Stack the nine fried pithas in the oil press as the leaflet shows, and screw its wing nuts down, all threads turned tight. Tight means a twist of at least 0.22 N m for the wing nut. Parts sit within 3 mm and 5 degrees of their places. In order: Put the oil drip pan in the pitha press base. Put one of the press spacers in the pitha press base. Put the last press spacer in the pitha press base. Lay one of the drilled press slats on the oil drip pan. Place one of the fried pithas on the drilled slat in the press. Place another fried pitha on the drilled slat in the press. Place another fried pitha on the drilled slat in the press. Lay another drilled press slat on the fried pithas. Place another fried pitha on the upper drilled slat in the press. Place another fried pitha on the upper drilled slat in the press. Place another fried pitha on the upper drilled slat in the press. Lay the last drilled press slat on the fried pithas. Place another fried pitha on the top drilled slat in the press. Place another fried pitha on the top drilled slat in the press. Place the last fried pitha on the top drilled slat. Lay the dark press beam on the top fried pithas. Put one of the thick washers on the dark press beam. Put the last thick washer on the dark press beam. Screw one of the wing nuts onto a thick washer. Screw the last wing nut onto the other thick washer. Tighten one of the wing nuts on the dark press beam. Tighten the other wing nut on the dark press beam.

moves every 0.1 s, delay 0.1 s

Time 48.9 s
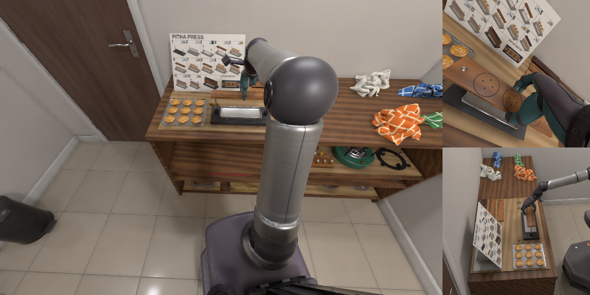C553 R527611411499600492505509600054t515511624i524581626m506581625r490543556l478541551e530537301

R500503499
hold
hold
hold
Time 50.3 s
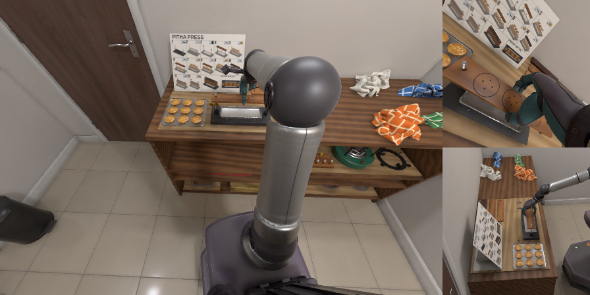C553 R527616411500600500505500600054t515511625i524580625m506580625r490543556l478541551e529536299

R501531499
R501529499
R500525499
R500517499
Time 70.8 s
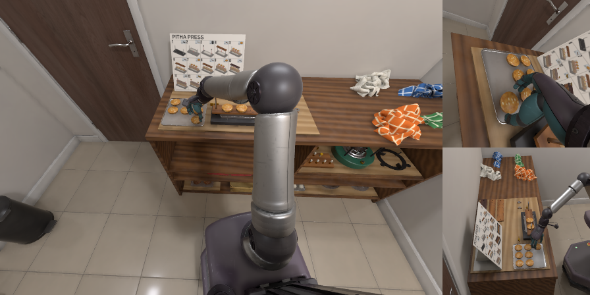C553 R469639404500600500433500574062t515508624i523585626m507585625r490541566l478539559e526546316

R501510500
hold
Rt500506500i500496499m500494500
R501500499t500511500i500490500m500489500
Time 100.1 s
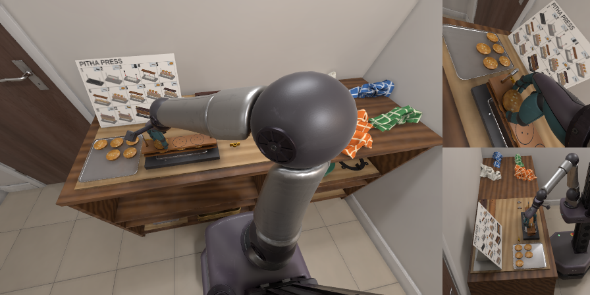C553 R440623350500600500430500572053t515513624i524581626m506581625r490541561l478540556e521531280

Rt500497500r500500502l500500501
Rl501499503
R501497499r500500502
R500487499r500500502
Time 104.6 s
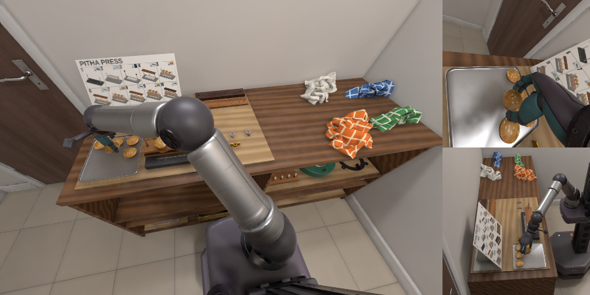C553 R387632353500600500419500559051t515515625i523580626m506581625r490541561l479540555e487552301

R557466517
R562471513
R565476510
R567480507
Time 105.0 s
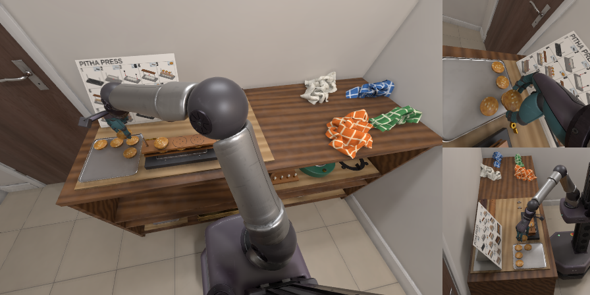C553 R405619360499600500419499559051t515515625i523580626m506581625r490541561l479540555e501543300

R569485504
R570488501
R570493497
R569497494
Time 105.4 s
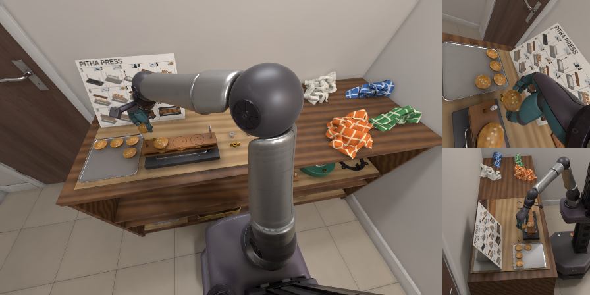C553 R428613362499600500419499559051t515515625i523580626m506581625r490541561l479540555e518535294

R567504488
R562511483
R547517478
R530519478
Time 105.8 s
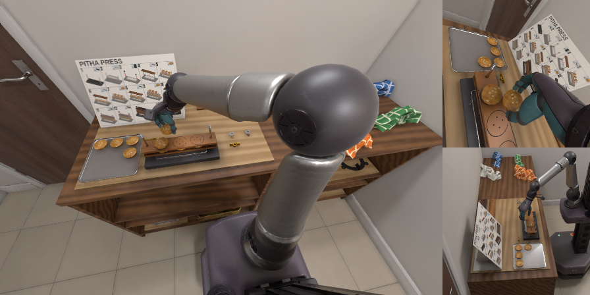C553 R453615357499600500419499559051t515515625i523580626m506581625r490541561l479540555e530530279

R515514484
hold
hold
hold
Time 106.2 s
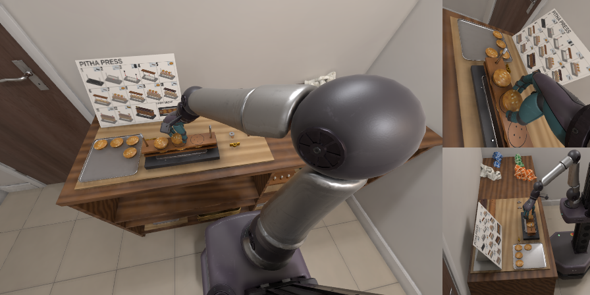C553 R458620353500600500419500558051t515515625i523580626m506581625r490541561l479540555e531530276

R501505499
R501509499
R501510499
R501507500
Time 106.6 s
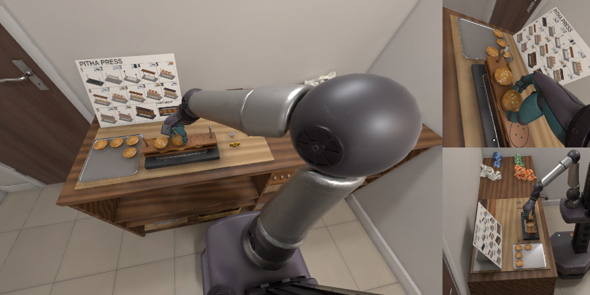C553 R458622352500600500419500558051t515515625i523580626m506581625r490541561l479540555e531530276

hold
Rt500503500i500499500
R501500499t500501500i500499500m500499500
R501500499t500499500i500501500m500501500
Rt500497500i500504500m500504500
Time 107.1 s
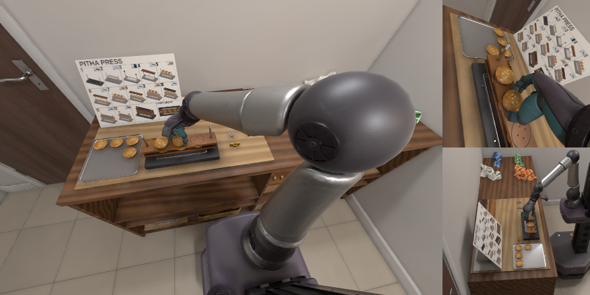C553 R458623353500600500419500558051t515514625i523580626m506581625r490541561l479540555e531530278

Rt500495500i500506500m500505500
Rt500495500i500504500
Rm500501500r500500502l500500502
Rr500499503l500499503
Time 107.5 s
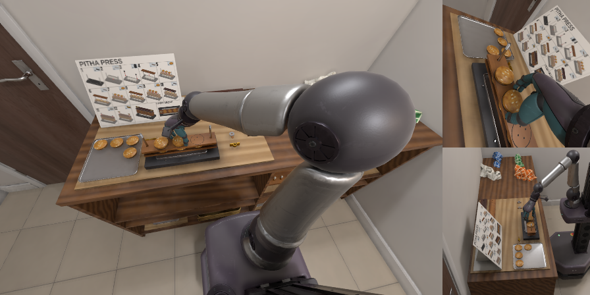C553 R458623352500600500419500558060t515510625i524585626m506585625r490541561l479540555e531530278

R501498500
R499488502r500500502l500499503
R494476506r500500502
R479470513500501500500r500500502
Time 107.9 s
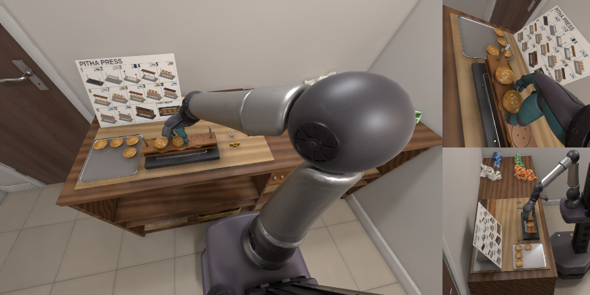C553 R458622353500600500419500558062t515508625i524585626m506585625r490540564l478539558e531530277

R464471520
R449478522500502500500
R442485520500502500500
R437494514500502500500
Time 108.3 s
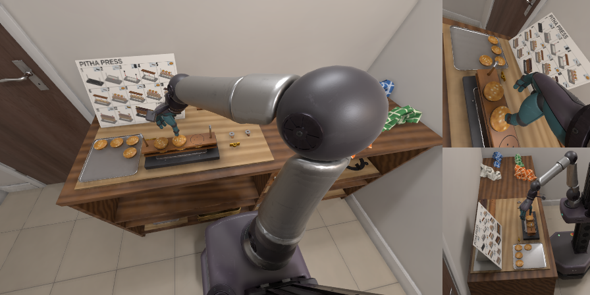C553 R447613359500600500420500559062t515508625i524585626m506585625r490540566l478539559e528531284

R435502508501503500500
R435511502
R437518496501503501500
R442526490
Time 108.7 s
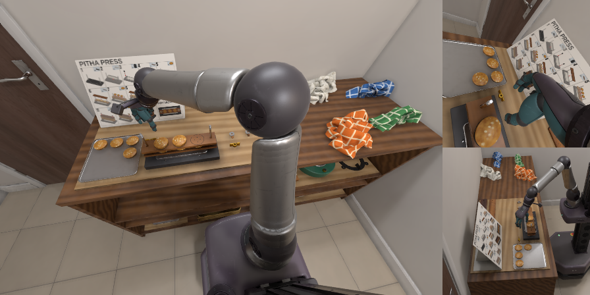C553 R422614363501600500422501562062t515508625i524585626m506585625r490540566l478539559e512538297

R448533484501503501500
R457541479
R467545475501502500500
R480542476
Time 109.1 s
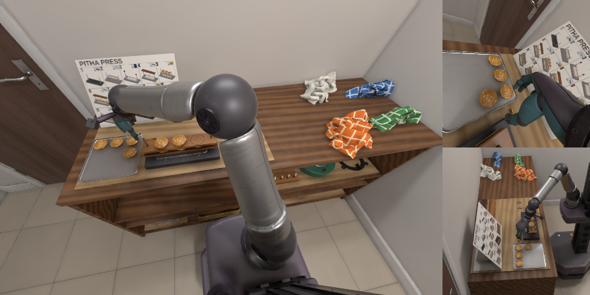C553 R406624359500600500423500564062t515508625i524585626m506585625r490540566l478539559e501543299

R490534479500501500500
R497520486
R500509493
hold
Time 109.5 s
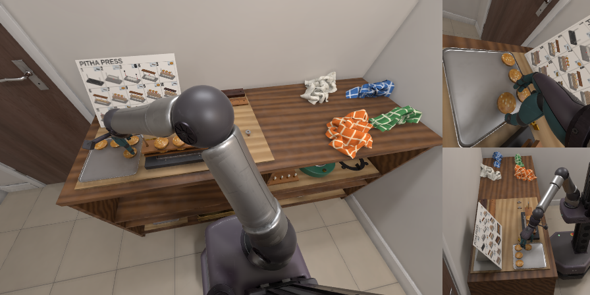C553 R401637352500600500424500565062t515508625i524585626m506585625r490540566l478539559e493545297

hold
hold
R501508499
R501516499
R501517499
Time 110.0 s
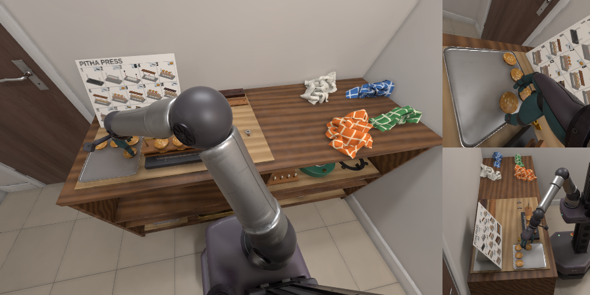C553 R400638351500600500424500565062t515508625i524585626m506585625r490540566l478539559e493546297

R501510500
hold
Rt500505500i500496500m500494500
R501500499t500511500i500490500m500489500
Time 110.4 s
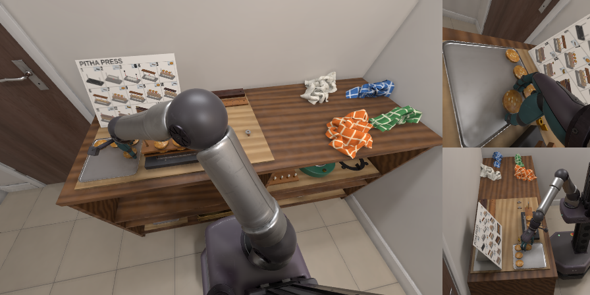C553 R401642351500600500424500565062t515508625i524585626m506585625r490540566l478539559e491547298

R501501499m500495500
Rt500498500i500495500m500499500
Rt501503499i500500499m500498499
Rt501504499i500500499m500497499r500500498l501500498
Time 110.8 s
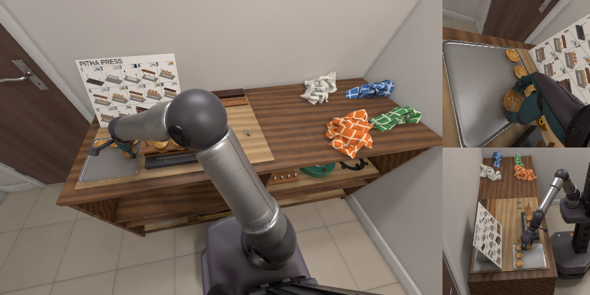C553 R400643351500600500424500565052t515512625i524579626m506579625r490540566l478539559e491547298

Rt501506499i500499499r500500497
Rl501500497
R501497500r500500497
R501487503t500504500l500501498
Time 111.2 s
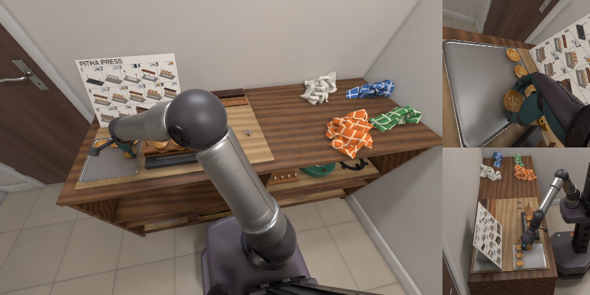C553 R401643351500600500424500565050t515514624i524579625m506579625r490540563l479539557e491547298

R502474507r500501498
R507461514
R513454520
R524452523500499501500
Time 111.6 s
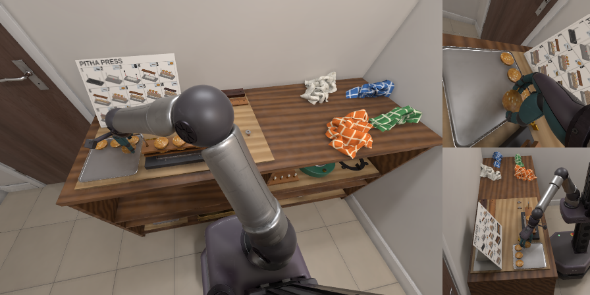C553 R402634354500600500424500565050t515514624i524579625m506579625r491541561l479540555e494546298

R534453521
R545458516500498500500
R552464510500498500500
R557472505
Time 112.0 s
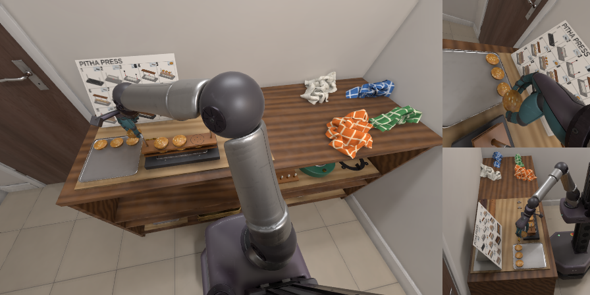C553 R416618362500600500423500564050t515514624i524579625m506579625r491541561l479540555e508539298

R560477502500498500500
R562483499
R564487496500498500500
R564492493500498500500
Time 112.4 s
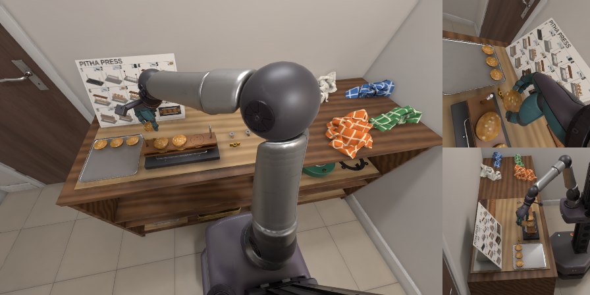C553 R434612362500600500422499562050t515514624i524579625m506579625r491541561l479540555e519534292

R564496492500498499500
R564500491499498499500
R564505490499498499500
R562511489499498500500
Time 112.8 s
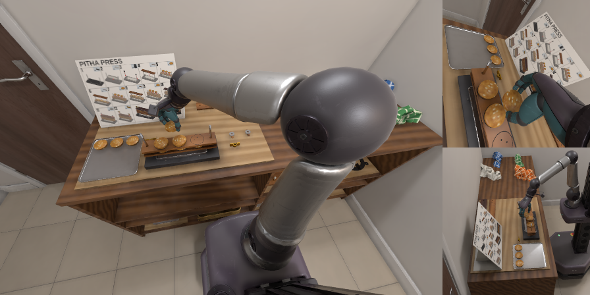C553 R455611360500600500420500561050t515514624i524579625m506579625r491541561l479540555e529530280

R557516489500498500500
R544521491
R529522494500498500500
R515516497
